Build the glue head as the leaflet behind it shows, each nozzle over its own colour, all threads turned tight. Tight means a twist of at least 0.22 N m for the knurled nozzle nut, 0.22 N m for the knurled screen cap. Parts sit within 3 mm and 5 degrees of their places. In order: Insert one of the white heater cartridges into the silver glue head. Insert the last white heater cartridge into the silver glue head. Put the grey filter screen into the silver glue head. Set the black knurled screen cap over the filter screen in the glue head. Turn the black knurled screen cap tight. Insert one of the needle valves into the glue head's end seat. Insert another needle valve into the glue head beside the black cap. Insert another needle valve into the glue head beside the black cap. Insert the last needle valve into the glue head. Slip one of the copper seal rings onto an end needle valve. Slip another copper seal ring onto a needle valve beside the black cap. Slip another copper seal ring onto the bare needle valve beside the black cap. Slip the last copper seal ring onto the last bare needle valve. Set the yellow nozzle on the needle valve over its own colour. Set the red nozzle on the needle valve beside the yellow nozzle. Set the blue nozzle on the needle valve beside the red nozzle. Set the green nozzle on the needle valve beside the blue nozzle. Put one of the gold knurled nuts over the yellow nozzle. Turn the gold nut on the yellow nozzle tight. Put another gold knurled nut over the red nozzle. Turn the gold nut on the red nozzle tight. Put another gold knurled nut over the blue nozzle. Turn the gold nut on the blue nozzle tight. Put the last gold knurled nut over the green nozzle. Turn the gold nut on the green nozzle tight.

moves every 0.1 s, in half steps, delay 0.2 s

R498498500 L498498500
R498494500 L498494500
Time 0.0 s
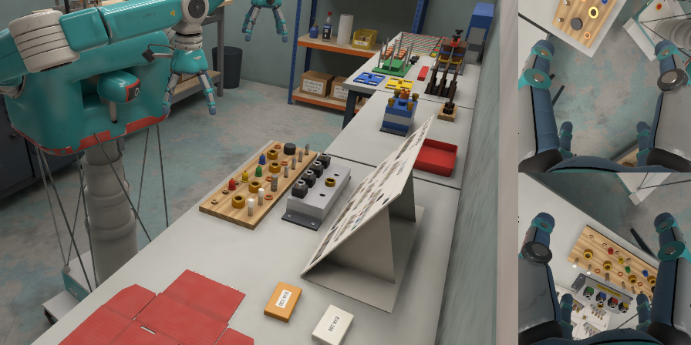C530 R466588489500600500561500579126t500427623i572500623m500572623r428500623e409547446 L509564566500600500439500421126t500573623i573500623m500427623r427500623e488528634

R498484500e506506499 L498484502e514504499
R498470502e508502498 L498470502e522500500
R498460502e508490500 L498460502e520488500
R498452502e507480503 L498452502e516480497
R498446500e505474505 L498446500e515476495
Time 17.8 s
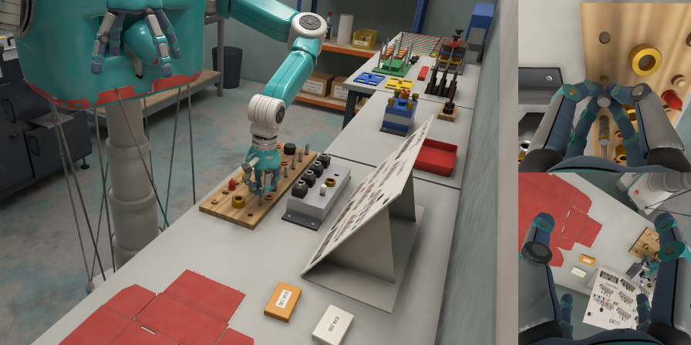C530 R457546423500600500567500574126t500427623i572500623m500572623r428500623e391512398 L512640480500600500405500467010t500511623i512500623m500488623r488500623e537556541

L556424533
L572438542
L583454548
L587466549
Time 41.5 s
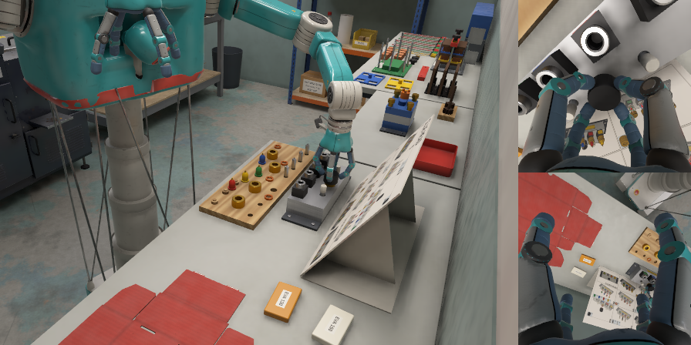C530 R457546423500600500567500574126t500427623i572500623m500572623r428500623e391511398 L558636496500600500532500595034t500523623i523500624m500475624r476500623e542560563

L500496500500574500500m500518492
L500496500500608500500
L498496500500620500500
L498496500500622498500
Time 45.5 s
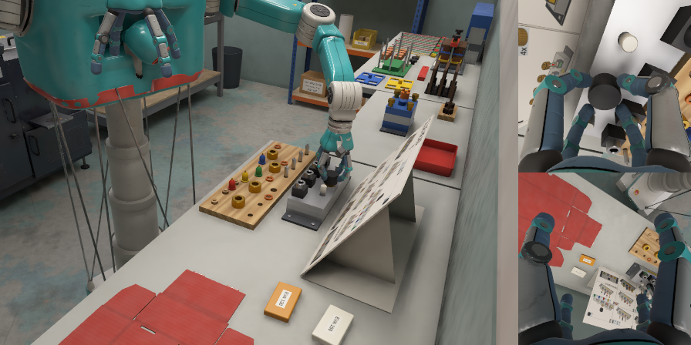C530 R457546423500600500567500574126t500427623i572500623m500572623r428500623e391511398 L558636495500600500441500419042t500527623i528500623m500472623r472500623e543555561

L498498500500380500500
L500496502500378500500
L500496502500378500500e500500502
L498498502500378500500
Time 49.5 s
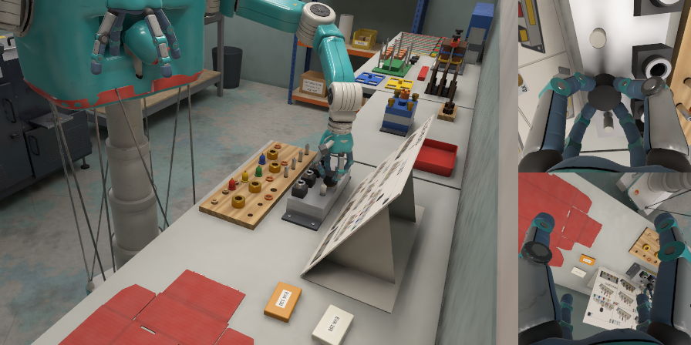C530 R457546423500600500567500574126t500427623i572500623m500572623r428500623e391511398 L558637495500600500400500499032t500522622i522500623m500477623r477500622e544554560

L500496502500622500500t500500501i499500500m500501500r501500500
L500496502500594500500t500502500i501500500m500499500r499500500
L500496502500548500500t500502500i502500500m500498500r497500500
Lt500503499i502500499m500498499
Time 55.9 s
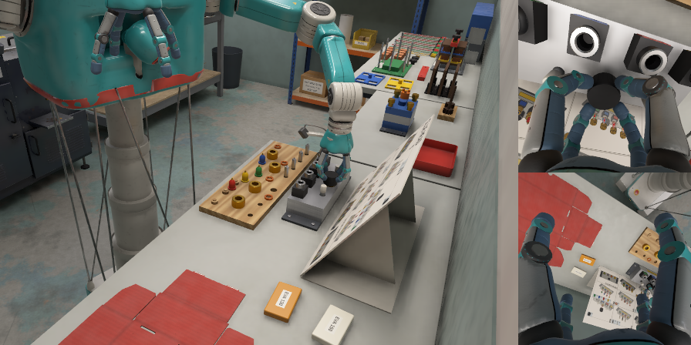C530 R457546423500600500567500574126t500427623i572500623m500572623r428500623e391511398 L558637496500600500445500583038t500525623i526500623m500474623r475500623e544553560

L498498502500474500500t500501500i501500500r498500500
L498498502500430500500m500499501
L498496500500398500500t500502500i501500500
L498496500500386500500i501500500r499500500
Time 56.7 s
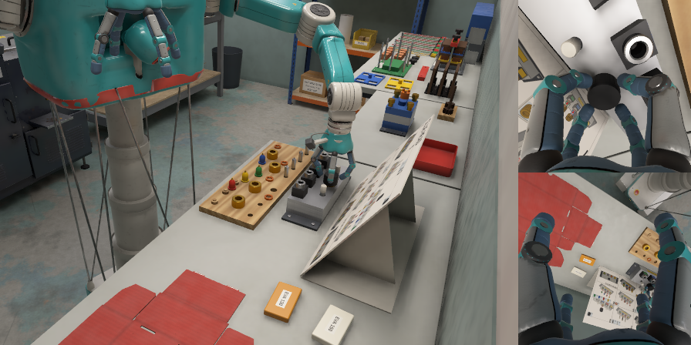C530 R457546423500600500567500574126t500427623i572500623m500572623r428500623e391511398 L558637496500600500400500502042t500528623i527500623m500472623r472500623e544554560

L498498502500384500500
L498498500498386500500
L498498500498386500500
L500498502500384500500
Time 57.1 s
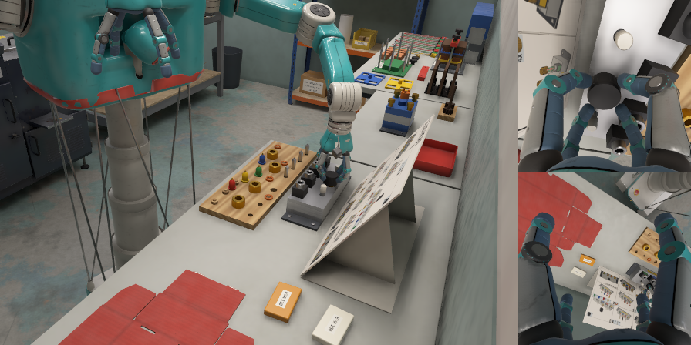C530 R457546423500600500567500574126t500427623i572500623m500572623r428500623e391511398 L558637496500600500433500426042t500528623i528500623m500472623r472500623e543554561

L500498502500384502500
L498498502500386502500
L498496500500386500500
L498496500500386500500
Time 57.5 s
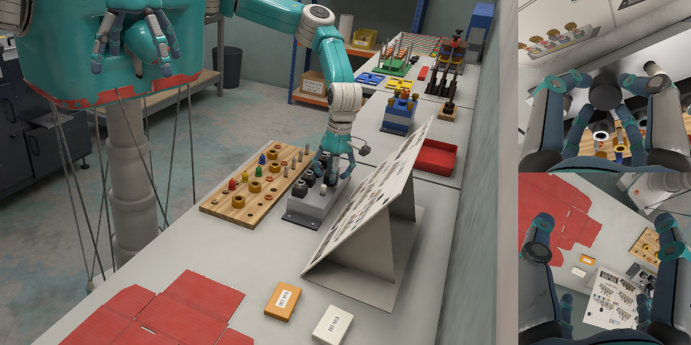C530 R457546423500600500567500574126t500427623i572500623m500572623r428500623e391511398 L558637496500600500501500400042t500528623i528500623m500472623r472500623e543555561

L498498500500384500500
L498498502500384500500
L500496502500384500500
L500496502500386500500
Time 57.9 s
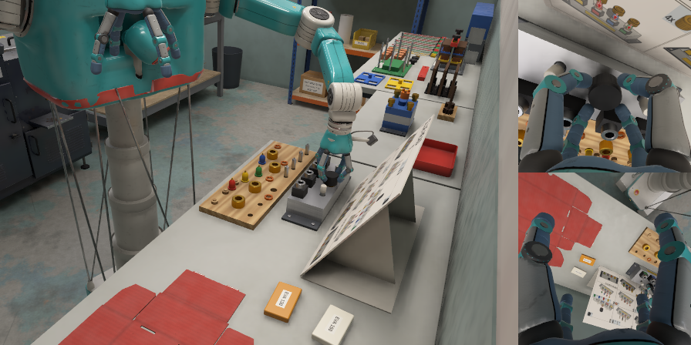C530 R457546423500600500567500574126t500427623i572500623m500572623r428500623e391511398 L558637495500600500582500443042t500528623i528500623m500472623r472500623e543557562

L498498500500386500500
L498498500500386502500
L498496502500384502500
L500496502500384500500e500500500
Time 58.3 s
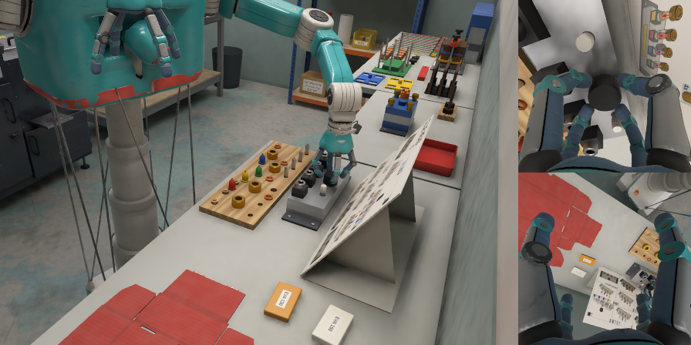C530 R457546423500600500567500574126t500427623i572500623m500572623r428500623e391511398 L558637495500600500597500523042t500528623i528500623m500472623r472500623e543559562

L500496502500386500500t500496500i496500500m500505500r505500500
L500496500500386500500
L498498502500410500500t500496500i496500500m500505500
L498498502500456500500t500496500i496500500m500499500r505500500
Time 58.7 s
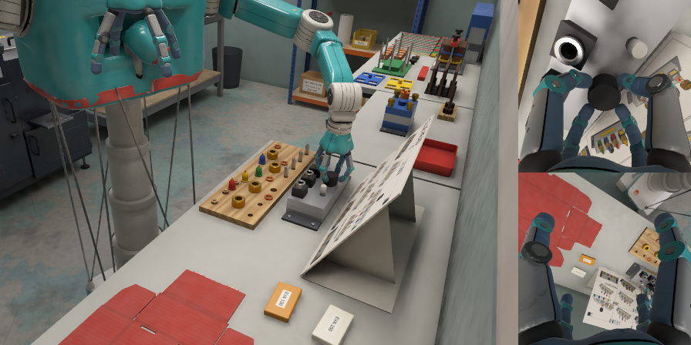C530 R457546423500600500567500574126t500427623i572500623m500572623r428500623e391511398 L558637496500600500556500583041t500527623i527500623m500473623r473500623e543559562

L498496502500488500500t500498500i501500500m500499500r500500499
Lt500494498i491500497m500511496r510500496
Lt500488494i481500491m500523490r520500490
L498498500500526500500t500486493i477500489m500524489r523500489
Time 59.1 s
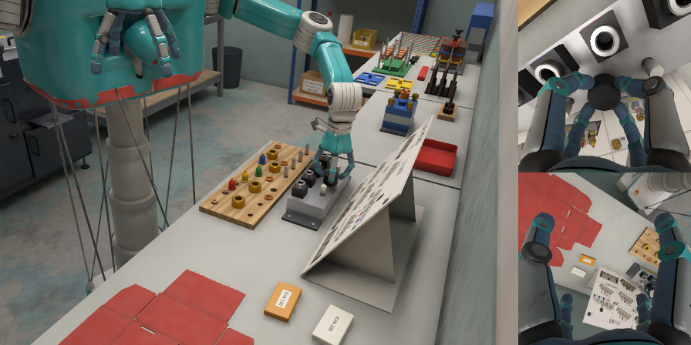C530 R457546423500600500567500574126t500427623i572500623m500572623r428500623e391511398 L558637496500600500518500598036t500524623i524500623m500474624r476500624e542560562

L498498502500570500500
L498496502500602500500t500489495i483500492m500518492r518500492
L498496502500612500500
L498498502500616500500t500488494i481500491m500521490r521500490
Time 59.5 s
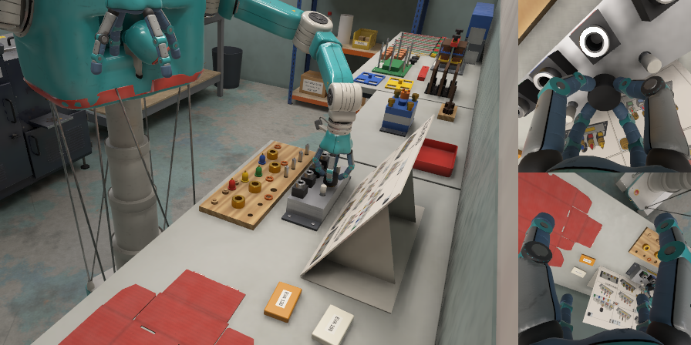C530 R457546423500600500567500574126t500427623i572500623m500572623r428500623e391511398 L558637496500600500549500587032t500522622i522500622m500477623r477500622e542559562

L498498502500616500500t500489495i483500492m500518492r518500492
L498498502500616498500
L498498502500614498500t500487494i481500491m500520490r521500490
L498496502500614500500t500486493i478500489m500523488r523500488
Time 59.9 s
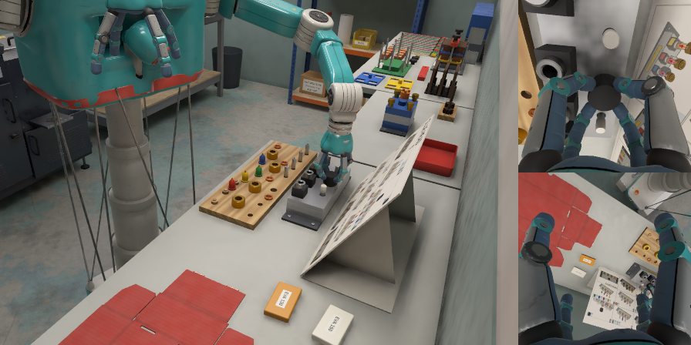C530 R457546423500600500567500574126t500427623i572500623m500572623r428500623e391511398 L558637495499600500598500520032t500522622i523500622m500477623r477500622e543558562

L498496502500616500500t500484492i476500487m500525487r525500487
L498496502500616500500
L498496502500614500500t500487494i480500490m500521490r522500490
L498496502500614498500t500485493i477501489m500523489r524501488
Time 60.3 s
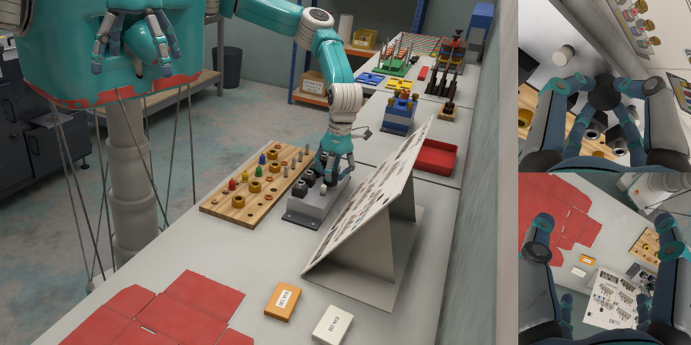C530 R457546423500600500567500574126t500427623i572500623m500572623r428500623e391511398 L558637495500600500586500449032t500522622i522500622m500477623r477500622e543557561

L498496502498616498500t500484492i476501487m500524487r525501487
L498496502498616500500r525501487
L498496502500616500500i476501487r525501487
L498496502500616500500
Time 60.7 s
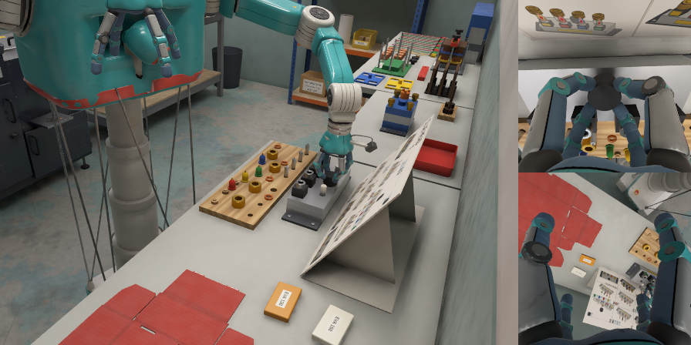C530 R457546423500600500567500574126t500427623i572500623m500572623r428500623e391511398 L558637495500600500508500400032t500522622i523500622m500477623r478500622e543556561

L498496502500614500500
L498496502500614498500t500486494i479501490m500521490r521501490
L498496502500616498500t500489495i483501492m500517492r517501492
L498496502500600500500i483501492r517501492
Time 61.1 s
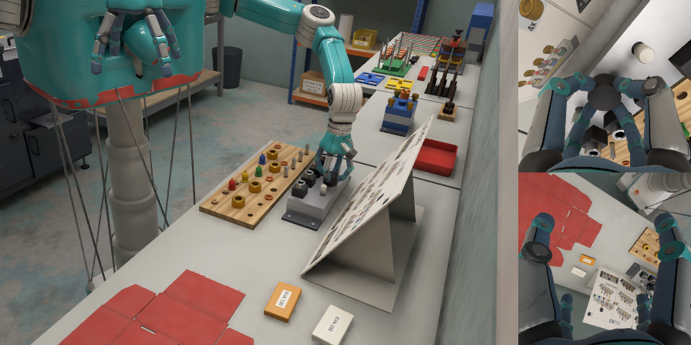C530 R457546423500600500567500574126t500427623i572500623m500572623r428500623e391511398 L558637495500600500431500428032t500522622i523500622m500477623r478500622e543555560

L500496502500572500500i483501492r517501492
L500496502500554500500i482501492r517501492
L498496502500548500500i482501492r517501492
L498496502500546500500t500487494i480501491m500520491r520501491
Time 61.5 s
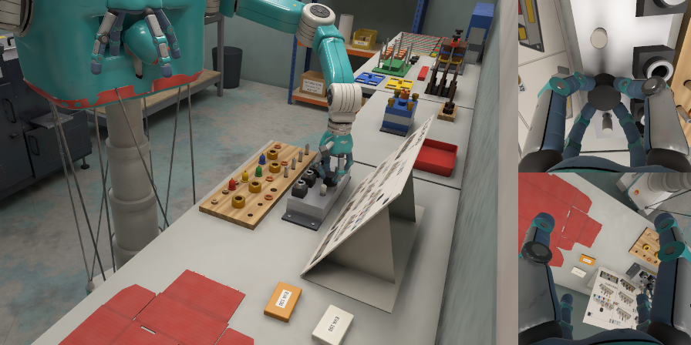C530 R457546423500600500567500574126t500427623i572500623m500572623r428500623e391511398 L558637495500600500402500480032t500522622i523500622m500477623r478500622e543554560

L498496502500546500500t500485493i478501489m500522489r522502489
L498496502500546500500t500484492i475502487m500525487r524502487
L498496502498546500500i475502487r524502487
L498496502498546500500i475502487r524502487
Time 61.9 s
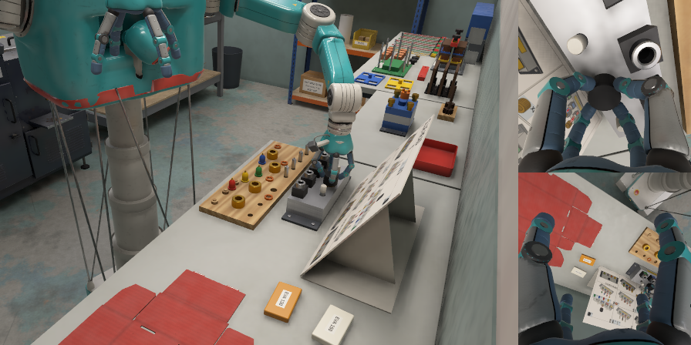C530 R457546423500600500567500574126t500427623i572500623m500572623r428500623e391511398 L558637495500600500402500519032t500522622i523500622m500477623r478500622e543554560

L498496502500546500500i476502487r524502487
L498496500500540500500i475502487r524502487
L498496500500528500500i475502487r524502488
L498494502500520500500i475502487r524502488
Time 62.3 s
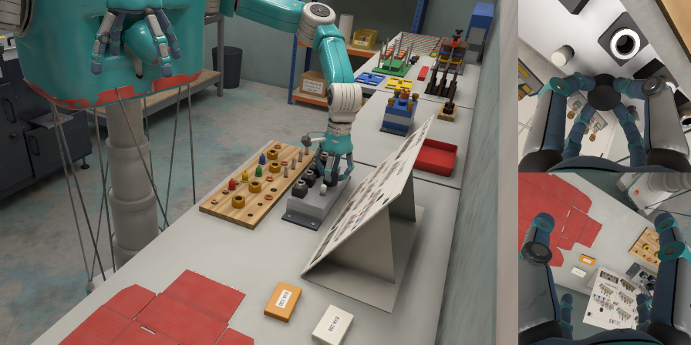C530 R457546423500600500567500574126t500427623i572500623m500572623r428500623e391511398 L558637496500600500411500546032t500522622i523500622m500477623r478500622e544554560

L498496502500496500500i475502487r524502488
Li475502487r524502488
Li475502487r524502488
Li475502487r524502488
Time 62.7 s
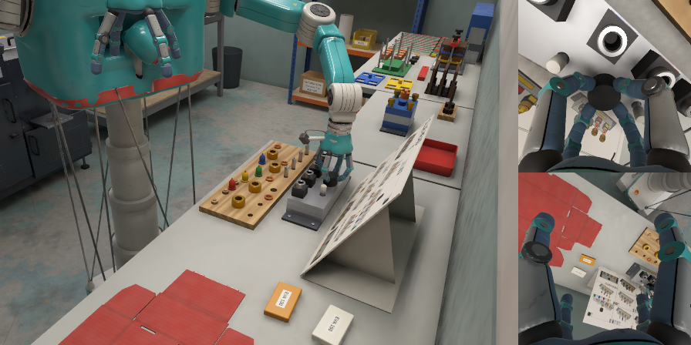C530 R457546423500600500567500574126t500427623i572500623m500572623r428500623e391511398 L558637496500600500415500553032t500522622i523500622m500477623r478500622e544554560

Li475502487r524502488
Lt500489495i483501492m500517493r516501493
Lt500497499i496500499m500504499r504500499
Lt500501500i501500500m500499500r499500500
Lt500502500i502500500m500498500r498500500
Lt500503500i502500500m500498500r498500500
hold
Lt500501500
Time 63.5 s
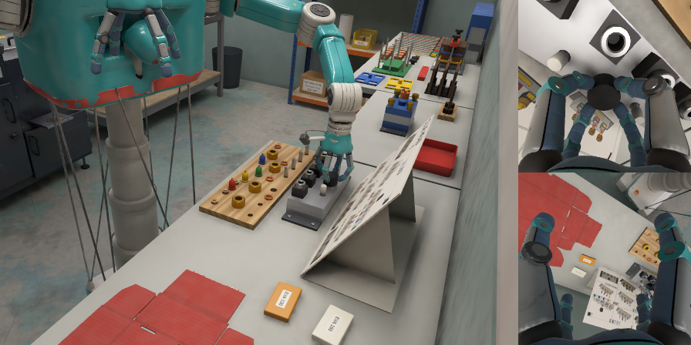C530 R457546423500600500567500574126t500427623i572500623m500572623r428500623e391511398 L558637496500600500415500553036t500524622i525500623m500475623r476500623e544554560

L498492500t500497501i496500500m500505500r504500500
L500478500500496498500
L498464506500488498500t500496500i495500500m500503499r504500500
L495462526500480500500t500499499i498500499m500503498r502500499
L491468551500474500500t500493497i490500496m500511496r510500496
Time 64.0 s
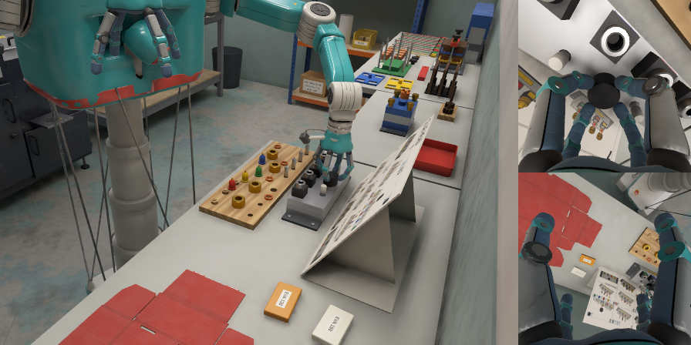C530 R457546423500600500567500574126t500427623i572500623m500572623r428500623e391511398 L558635495500600500414500552033t500523623i524500623m500477624r477500623e544552561

L488476575500468500500t500500501i500500501m500500501r500500501
L485484589500464502500t500499500i497500500m500502500r502500500
L483492597500460502500t500493497i489500495m500510495r510500495
L483496597500458500500t500499500i499500500m500500501r500500501
